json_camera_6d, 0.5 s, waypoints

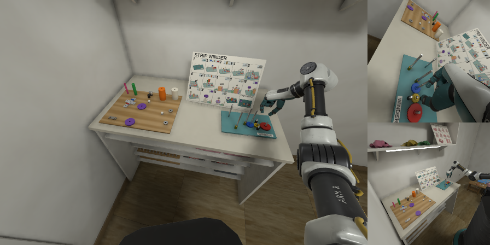R 399 -50 685, 0 69 72, -83 -40 38, 9, tips 15 30 125, 15 64 126, 7 44 66, -10 42 59, -22 41 54. Base. Head -8 43. Camera 598, 0 -69 -72
{"arm": {"position": [0.399, -0.050, 0.685], "rotation": [-0.558, 0.601, -0.572, -0.830, -0.405, 0.384], "gripper": 0.009, "thumb": [0.015, 0.030, 0.125], "index": [0.015, 0.064, 0.126], "middle": [0.007, 0.044, 0.066], "ring": [-0.010, 0.042, 0.059], "little": [-0.022, 0.041, 0.054]}, "base": [0.000, 0.000, 0.000], "head": [-0.141, 0.752]}

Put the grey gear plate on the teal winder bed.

{"arm": {"position": [0.399, -0.076, 0.658], "rotation": [-0.558, 0.599, -0.574, -0.830, -0.404, 0.384], "gripper": 0.008, "thumb": [0.015, 0.029, 0.125], "index": [0.015, 0.063, 0.126], "middle": [0.007, 0.043, 0.072], "ring": [-0.010, 0.041, 0.065], "little": [-0.021, 0.039, 0.059]}, "base": [0.000, 0.000, 0.000], "head": [-0.141, 0.752]}
